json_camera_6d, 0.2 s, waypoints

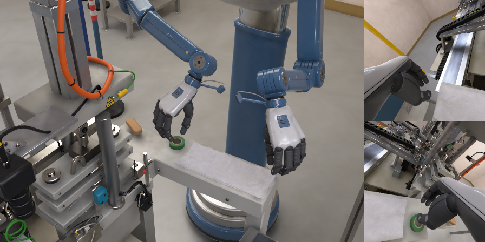R -20 45 1526, -2 80 61, -83 33 -46, 37, tips 21 38 176, 30 96 178, 6 96 178, -18 96 173, -39 99 155. L 301 144 1346, 2 80 60, -24 -58 78, 24, tips 21 -44 177, 30 -89 178, 6 -89 178, -18 -90 173, -39 -92 155. Camera 1087, -1 -78 -63
{"right": {"position": [-0.020, 0.045, 1.526], "rotation": [0.562, 0.512, -0.649, -0.827, 0.325, -0.459], "gripper": 0.037, "thumb": [0.021, 0.038, 0.176], "index": [0.030, 0.096, 0.178], "middle": [0.006, 0.096, 0.178], "ring": [-0.018, 0.096, 0.173], "little": [-0.039, 0.099, 0.155]}, "left": {"position": [0.301, 0.144, 1.346], "rotation": [-0.970, 0.157, -0.183, -0.241, -0.576, 0.781], "gripper": 0.024, "thumb": [0.021, -0.044, 0.177], "index": [0.030, -0.089, 0.178], "middle": [0.006, -0.089, 0.178], "ring": [-0.018, -0.090, 0.173], "little": [-0.039, -0.092, 0.155]}}

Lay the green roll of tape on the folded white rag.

{"right": {"position": [-0.020, 0.024, 1.560], "rotation": [0.452, 0.564, -0.691, -0.891, 0.262, -0.370], "gripper": 0.060, "thumb": [0.021, 0.024, 0.176], "index": [0.030, 0.109, 0.178], "middle": [0.006, 0.109, 0.178], "ring": [-0.018, 0.110, 0.173], "little": [-0.039, 0.113, 0.155]}, "left": {"position": [0.301, 0.146, 1.346], "rotation": [-0.970, 0.161, -0.180, -0.241, -0.581, 0.777], "gripper": 0.024, "thumb": [0.021, -0.044, 0.177], "index": [0.030, -0.089, 0.178], "middle": [0.006, -0.089, 0.178], "ring": [-0.018, -0.090, 0.173], "little": [-0.039, -0.092, 0.155]}}
